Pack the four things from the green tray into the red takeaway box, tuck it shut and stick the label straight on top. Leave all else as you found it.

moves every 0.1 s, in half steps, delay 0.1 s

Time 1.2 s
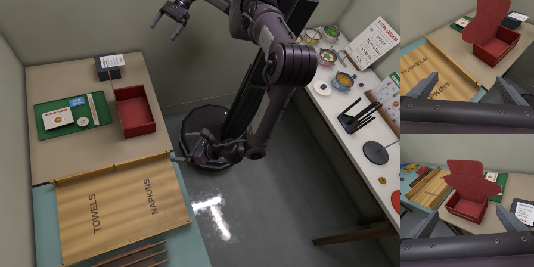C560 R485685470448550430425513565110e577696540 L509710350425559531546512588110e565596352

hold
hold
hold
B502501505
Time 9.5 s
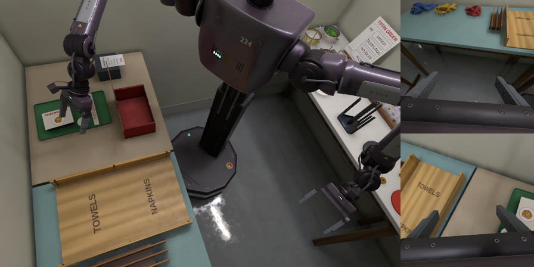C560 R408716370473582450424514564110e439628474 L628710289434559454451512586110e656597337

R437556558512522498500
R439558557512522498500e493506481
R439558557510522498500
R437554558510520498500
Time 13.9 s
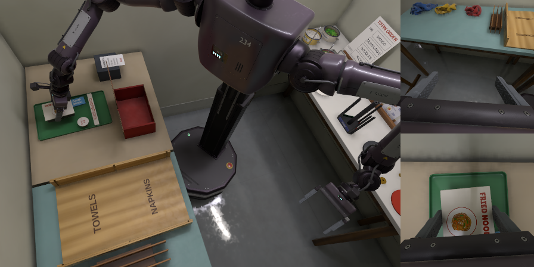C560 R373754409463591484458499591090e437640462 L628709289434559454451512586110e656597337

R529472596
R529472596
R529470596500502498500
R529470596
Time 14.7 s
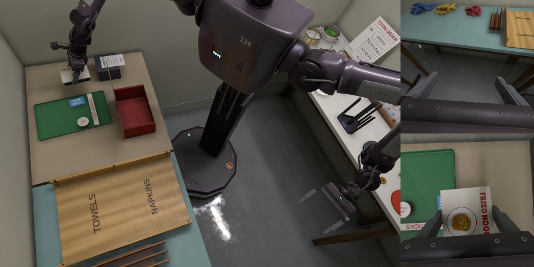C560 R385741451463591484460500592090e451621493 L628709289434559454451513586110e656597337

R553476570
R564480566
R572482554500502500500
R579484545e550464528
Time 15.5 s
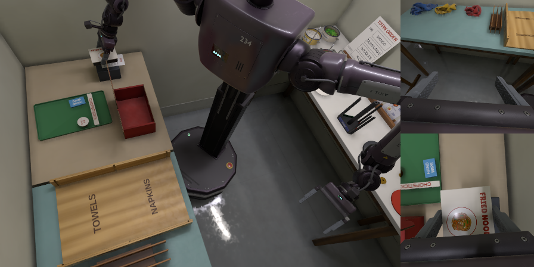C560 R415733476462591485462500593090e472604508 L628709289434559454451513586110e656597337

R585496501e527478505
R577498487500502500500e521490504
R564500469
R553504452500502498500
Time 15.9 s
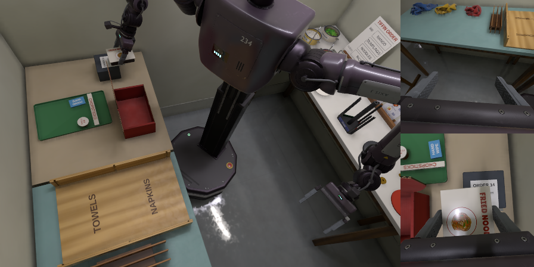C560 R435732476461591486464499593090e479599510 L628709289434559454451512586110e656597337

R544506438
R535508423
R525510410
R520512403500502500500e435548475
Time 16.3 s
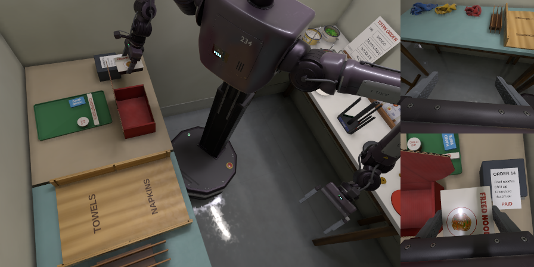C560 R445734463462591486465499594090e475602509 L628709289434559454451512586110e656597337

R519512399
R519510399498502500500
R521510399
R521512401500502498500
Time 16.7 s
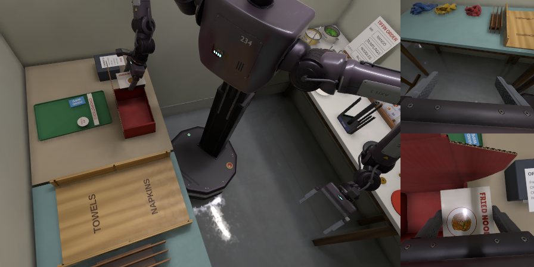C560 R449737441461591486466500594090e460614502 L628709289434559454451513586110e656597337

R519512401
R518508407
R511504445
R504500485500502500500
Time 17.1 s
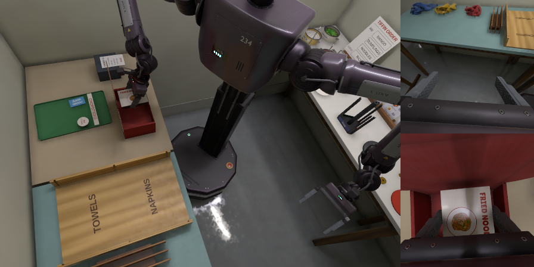C560 R453739418462591487467500594090e445628484 L628709289434559454451512586110e656597337

hold
hold
hold
hold
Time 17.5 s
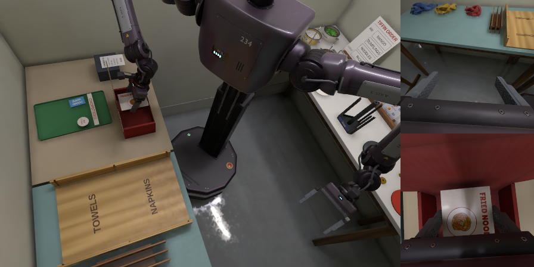C560 R454739416462591487467500595090e443630481 L628709289434559454451512586110e656596337

R498500500
hold
R500500502
R501500504
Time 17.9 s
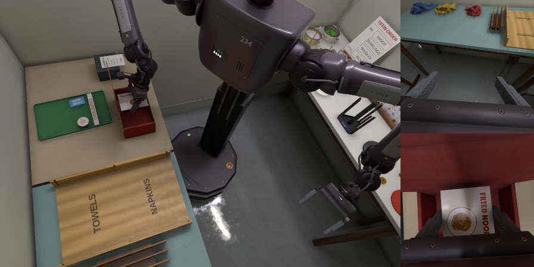C560 R454740416462592487467500595090e443630481 L628710288434559454451512586110e656597337

hold
hold
R498520500
R493544497500500502500
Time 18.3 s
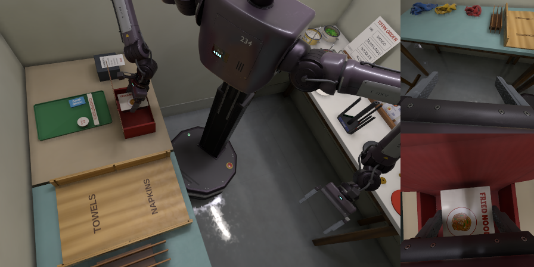C560 R454740416462591487467500595090e443630481 L628709289434559454451512586110e656597337

R496556499
R500560500
R500562502
R501560504
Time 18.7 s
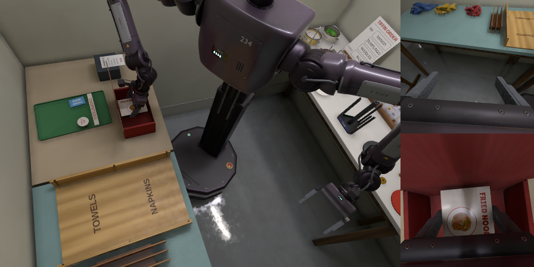C560 R453752415461591487468499595090e440636474 L628710288434559454451512586110e656597337

R501550504
R503540504498500500517
R502524502
R500508502500500498500
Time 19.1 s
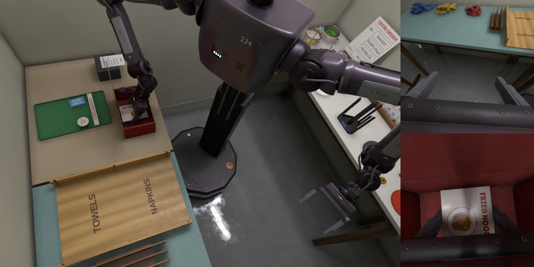C560 R453764416461591487468500595090e440643467 L628709289434559454451512586110e656596337

hold
hold
hold
hold
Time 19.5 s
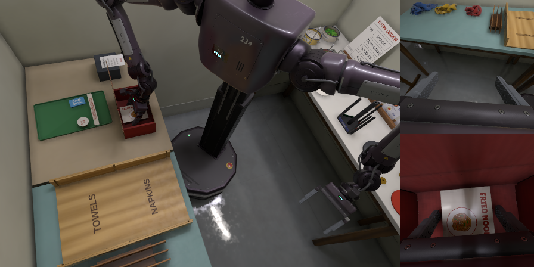C560 R453765416461591487468500595107e440644466 L628710289434559454451512586110e656597337

hold
hold
hold
R500498502
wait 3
R505470503
R509442505
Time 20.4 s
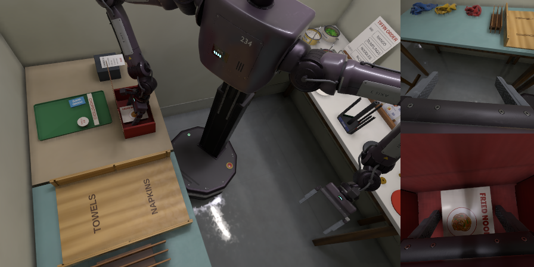C560 R453764416461591487468500595107e440643466 L628710289434559454451512586110e656597337

R509434505
R509434507
R509434507
R506440513500500500496
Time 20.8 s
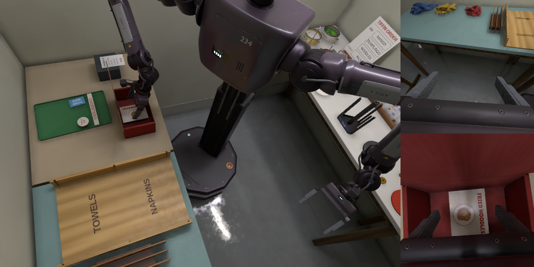C560 R455749416461591487468500595107e441636475 L628710289434559454451512586110e656597337

R487462543
R467486579500500500492
R458494597500498500500
R456494599500498500488
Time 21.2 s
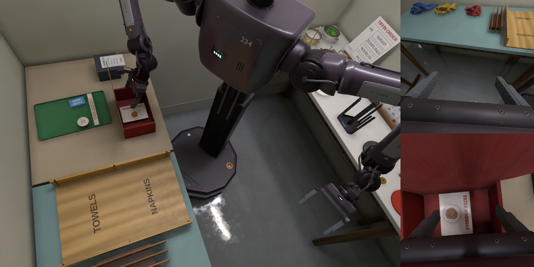C560 R451742428462591487468500595104e448626489 L628710288434559454451512586110e656597337

R458494597
R457496593500498500496e553452546
R457496593
R457494593500498500496
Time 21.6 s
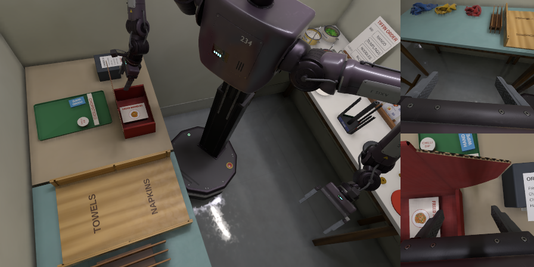C560 R441741449462592487466500594091e459614501 L628710289434559454451512586110e656597337

R458494595
R455496591500500500496
R451496578
R442496563500498500497e511494504
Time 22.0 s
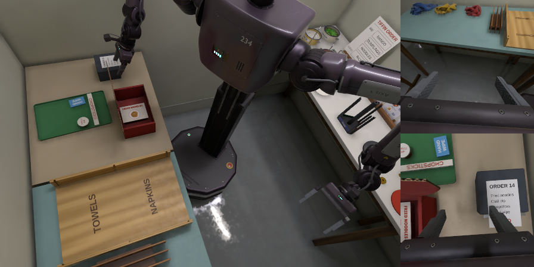C560 R431740469462592486465500594083e467606505 L628709289434559454451512586110e656597337

R430498543e503506504
R421500522500500500496
R413502501500500500500
R410504483500498500496
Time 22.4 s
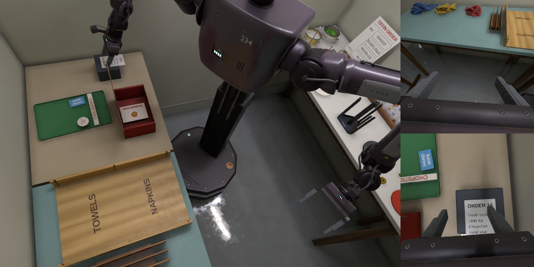C560 R415740476462592486464500593076e467606505 L628709289434559454451513586110e656596337

R417508466
R429512453500498500496
R445516439
R458520424502500500496
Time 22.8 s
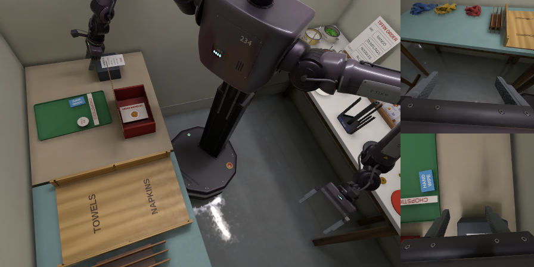C560 R397742468463592485463500593068e459613500 L628709289434559454451513586110e656597337

R469522414
R474524409500498500496
R476526407
R478526406500498500496
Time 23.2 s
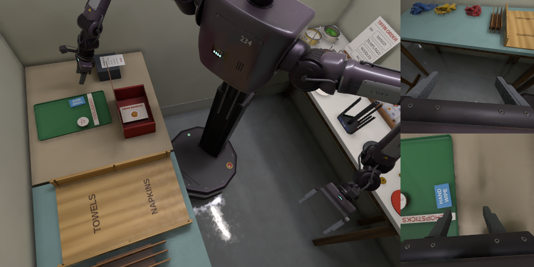C560 R390748448464592485462500592060e450622492 L628709289434559454451512586110e656597337

R478526406
R479524412
R487512447
R498502486
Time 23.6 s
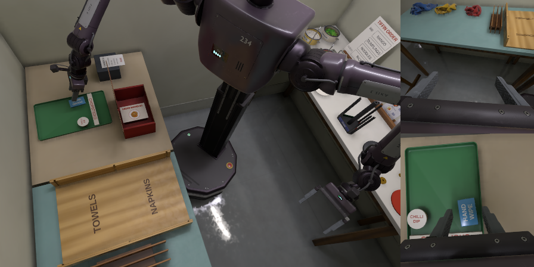C560 R385754428464592485461500592056e442632479 L628709289434559454451512586110e656597337

hold
R503498504
R500504502500498500500
R491534497500490500500
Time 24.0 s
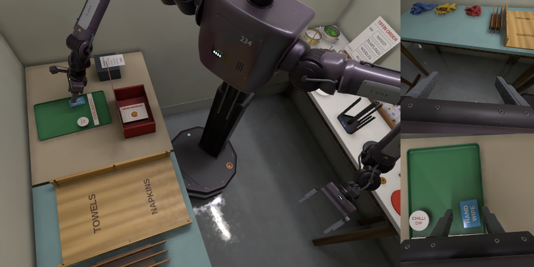C560 R385753428464592485461500592056e442633478 L628709289434559454451513586110e656597337

R487564496500484500500e486536454
R489560498
R491538497498496502476
R498520502
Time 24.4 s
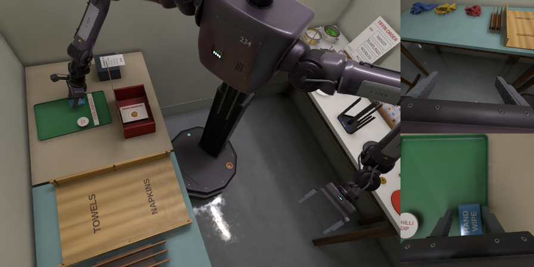C560 R382765426465592482454500589056e440639470 L627709288434559454451512586110e656597337

R501506504500500500500
R500500502
hold
hold
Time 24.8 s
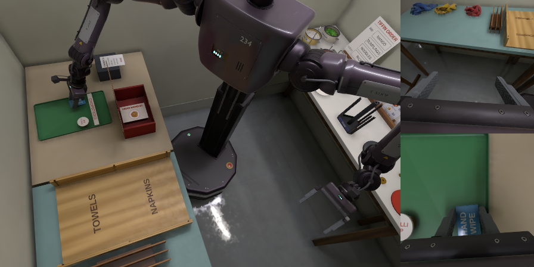C560 R382767427465592482454500589044e440641468 L628709289434559454451512586110e656597337

hold
hold
hold
R503462504
R504428510
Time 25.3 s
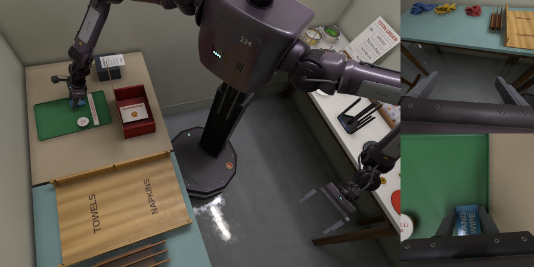C560 R382767427465592482454500589044e440641468 L628709289434559454451512586110e656597337

R512428536500502500500
R525442563
R530452582500502500500
R532460590
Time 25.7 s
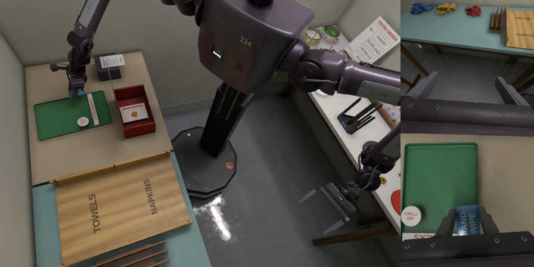C560 R385753434465592482455500589044e443630481 L628709289434559454451512586110e656597337

R532462594500502498500
R534462592500504498500
R536462591500504500500
R541464586e553458548
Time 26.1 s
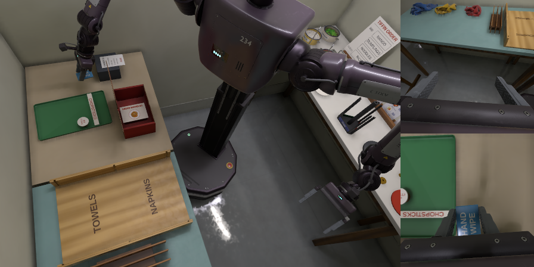C560 R392744454465592483457500590044e453620495 L628709289434559454451513586110e656597337

R552470576500502500500
R564474564
R578480549500504500500
R587486534
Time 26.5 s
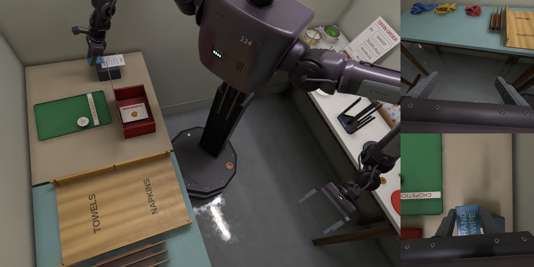C560 R403737471464592484458500591044e464610504 L628709289434559454451513586110e656597337

R590492515500502500500e540472518
R589498497500502500500e533480515
R580502472498504500500
R571506451
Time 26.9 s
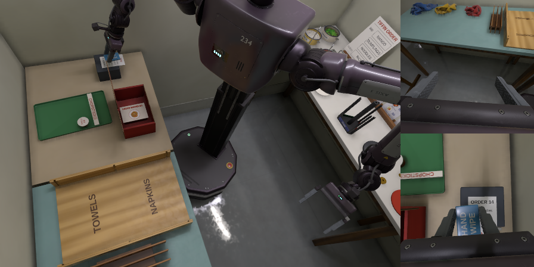C560 R423735475463592485460499592044e473603508 L628709289434559454451513586110e656596337

R559508431500502498500
R552512416500502498500e474528492
R549512410500504500500e465538488
R549512408e456544481
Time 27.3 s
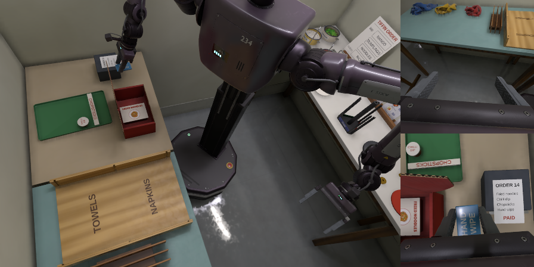C560 R437736460464592485462500593044e470605507 L628709289434559454451512586110e656597337

R549512410500502500500
R551512410
R551512410500502500500
R551512410500504500500
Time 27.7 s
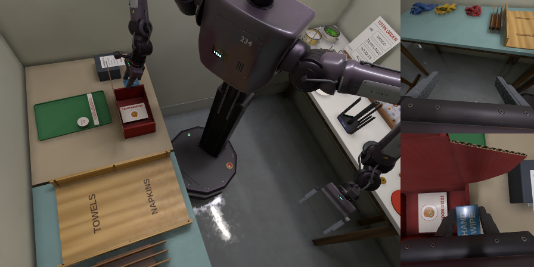C560 R448739440463592486464500593044e458616500 L628709289434559454451512586110e656597337

R549512410
R546510417500502498500
R528506450
R508500488
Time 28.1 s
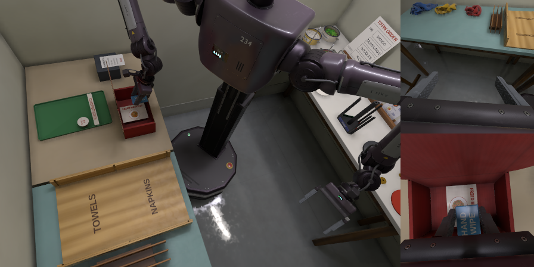C560 R459742420463592487466500594044e444630483 L628710289434559454451512586110e656597337

R503498504
hold
hold
hold
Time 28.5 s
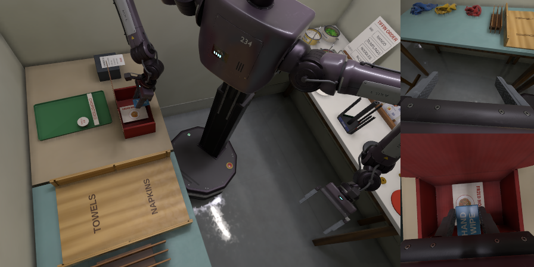C560 R461742418463592487467500594044e443632480 L628709289434559454451512586110e656597337

R498500500500500502500
R496514501500502502500
R492538501500504500500
R488552500500504500500
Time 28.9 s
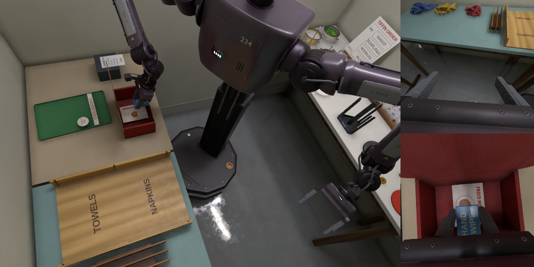C560 R460743417462592487467500594044e442633479 L628710288434559454451512586110e656597337

R486556500500504500500
R488552500
R494546503
R500532502500500500515
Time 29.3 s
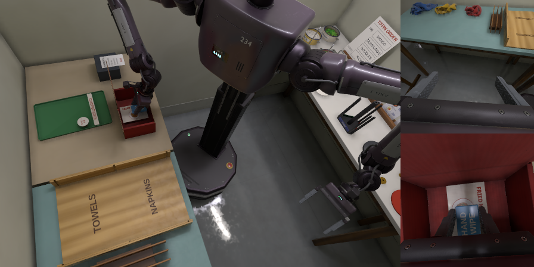C560 R457755417462592489470499595044e440639472 L628710289434559454451512586110e656597337

R500516502
hold
hold
hold
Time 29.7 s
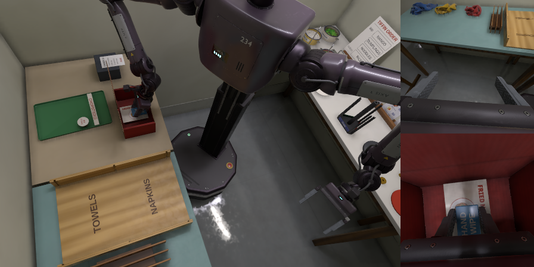C560 R457760417462592489470499595044e440642469 L628710289434559454451512586110e656597337

hold
hold
hold
hold
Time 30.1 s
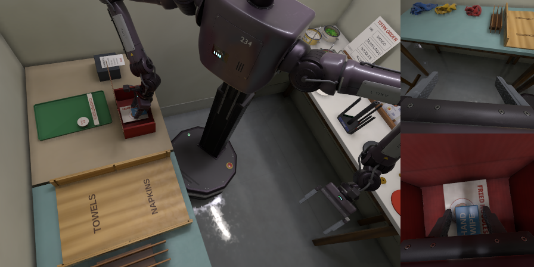C560 R457760417462592489470499595059e440642469 L628710289434559454451512586110e656597337

hold
R507466505
R511434506
R509422507
R506424509500498500500
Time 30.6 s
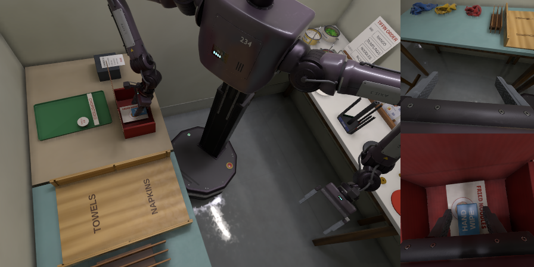C560 R458752417462592489470499595059e441638474 L628710288434559454451512586110e656597337

R490434526498488500500
R473444543494478501500
R461444554492472503497
R456438560493468505500
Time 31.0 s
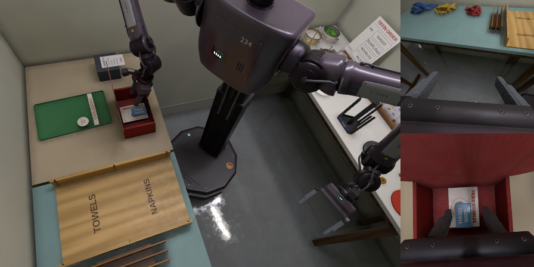C560 R456738422463592484462501592059e449625490 L628710288434559454451512586110e656597337

R456434562490466504500
R456432560490464504500
R456432560492464503496e607414534
R456436560494464503500e595426520
